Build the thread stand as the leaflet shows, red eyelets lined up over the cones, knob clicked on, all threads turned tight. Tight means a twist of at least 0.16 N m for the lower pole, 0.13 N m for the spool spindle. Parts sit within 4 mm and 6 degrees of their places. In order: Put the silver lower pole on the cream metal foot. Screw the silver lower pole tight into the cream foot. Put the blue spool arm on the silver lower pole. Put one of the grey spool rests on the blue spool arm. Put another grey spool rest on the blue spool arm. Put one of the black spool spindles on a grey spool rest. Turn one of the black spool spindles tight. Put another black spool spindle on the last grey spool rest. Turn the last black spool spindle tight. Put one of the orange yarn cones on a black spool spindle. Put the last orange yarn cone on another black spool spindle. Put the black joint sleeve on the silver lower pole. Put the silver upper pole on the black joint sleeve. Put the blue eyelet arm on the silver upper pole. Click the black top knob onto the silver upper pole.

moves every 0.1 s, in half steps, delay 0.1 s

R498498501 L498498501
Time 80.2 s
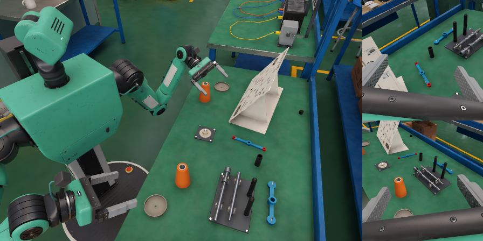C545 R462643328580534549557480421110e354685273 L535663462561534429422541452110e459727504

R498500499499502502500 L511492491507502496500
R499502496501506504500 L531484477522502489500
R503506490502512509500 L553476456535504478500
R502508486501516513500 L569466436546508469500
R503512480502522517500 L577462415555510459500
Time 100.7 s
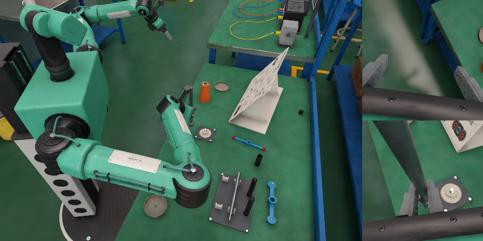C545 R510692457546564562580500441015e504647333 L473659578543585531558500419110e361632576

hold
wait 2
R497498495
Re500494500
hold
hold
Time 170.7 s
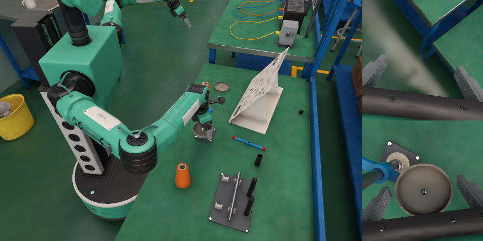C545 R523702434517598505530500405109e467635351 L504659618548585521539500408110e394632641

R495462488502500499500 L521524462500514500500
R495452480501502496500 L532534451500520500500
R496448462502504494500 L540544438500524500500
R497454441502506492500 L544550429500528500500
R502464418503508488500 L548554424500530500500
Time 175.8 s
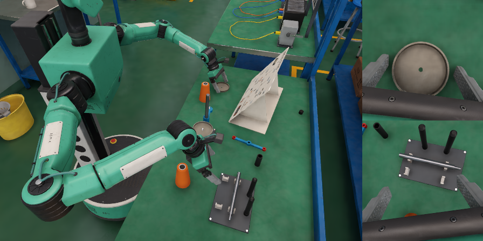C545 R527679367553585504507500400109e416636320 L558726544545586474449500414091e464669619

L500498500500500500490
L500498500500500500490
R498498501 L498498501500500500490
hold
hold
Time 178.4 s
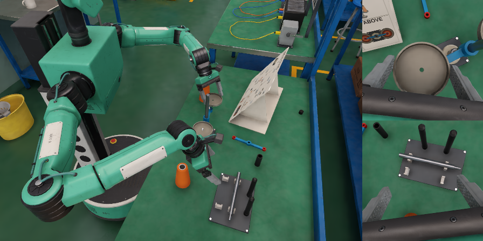C545 R527679366553585504507500400109e416636320 L533692472531586459420500440091e495664583

L479508480
L489508493500502500500
L496504499
hold
hold
hold
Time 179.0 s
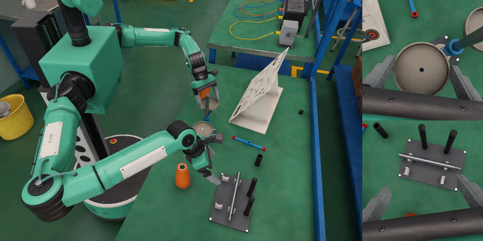C545 R527679366553585504507500400109e416636320 L530694469530586458419500442091e496665581

hold
hold
L499498504
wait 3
L498500499
L499500498
L501502496502500501500
L504502495
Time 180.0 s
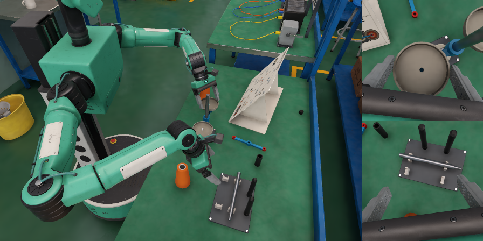C545 R527679366553585504507500400109e416636320 L531694468530586458419500442091e496665580

L501504496
L501506498
L498508499
L498508501500500500500
L499508502
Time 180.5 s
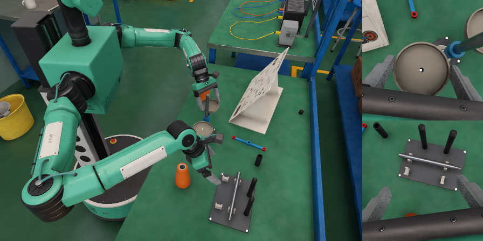C545 R527679366553585504507500400109e416636320 L531697467530586459419500442091e496666579

L499508502
L498510501
L498510501
L498508501
L498508501
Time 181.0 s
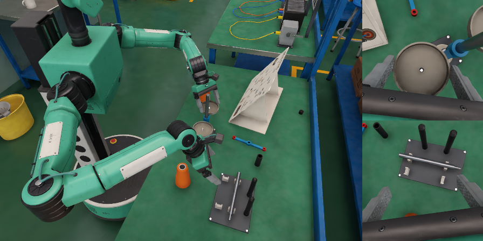C545 R527679366553585504507500400109e416636320 L531699467530586459419500442091e496668579

L498508501
L498512501
L499498502
hold
hold
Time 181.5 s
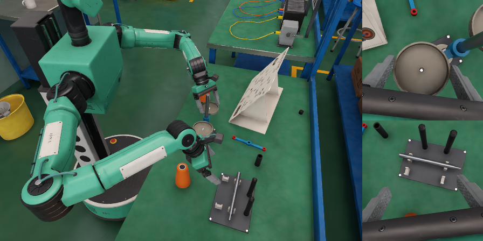C545 R527679366553585504507500400109e416636320 L531700467530586459419500442091e496668579

L498498501
hold
hold
hold
L498498501500500500517
hold
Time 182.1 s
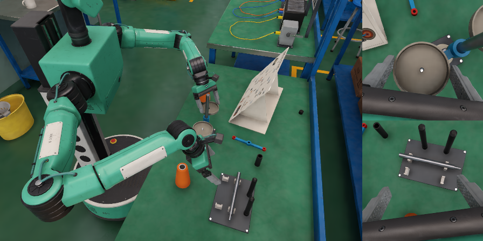C545 R527679366553585504507500400109e416636320 L531700467530586459419500442093e496668579

hold
hold
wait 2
R503498503499496502495 L496490505
R512500503496492505486 L495478509
R522504504494484509500 L493462517
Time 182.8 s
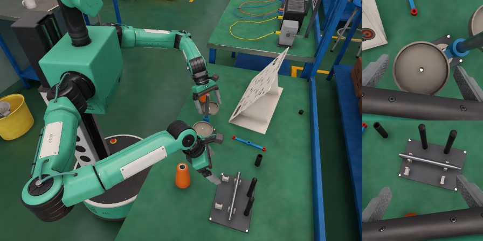C545 R527679366552585504509500400095e418636321 L531699468530586459419500442108e496667580

R530506504493478511492 L491450526500498500500
R539506502492474514500 L491436539500494500500
R545508502489470518491 L493428550498492499500
R546510504489466518500 L495426565498488499500
R546510504489466518491 L497428574498486499500
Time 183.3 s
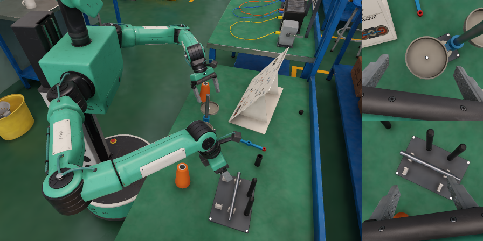C545 R538682367539592508532495405078e433635326 L529683477532586460421500438108e493659589

R545508502489468518500 L498430574500484500500
R546506500489468518492 L498430576500484500500
R546508500489468516500 L500428577500484500500
R548508501489468516491 L500430577500484500500
R548508501487468517500 L500430577500484500500e469460545
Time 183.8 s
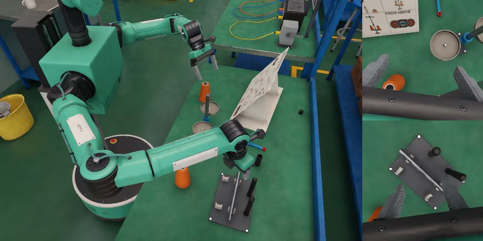C545 R551685367520598508560494421052e452633338 L529664498538586465431500427108e486650602

R546508500487468517493 L499430579498484499500e465464546
R544510499489468516500 L499428579498484499500
R540514498490472514500 L498430576500484500500
R532520498492478512500 L499438566501486498500
R521522498494484509500 L499448556501488498500
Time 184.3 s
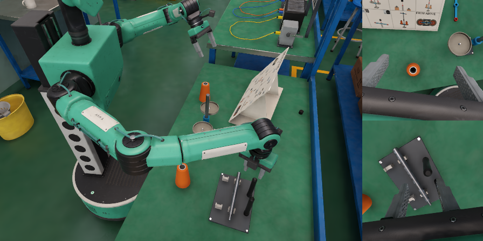C545 R563688366503600502581499441045e470634355 L529646518543585470443500418108e477641613

R511522499495490503500 L499460541500490500500
R502518499 L497474526
R499508498 L497486512500498500500
R498502499500500500500
hold
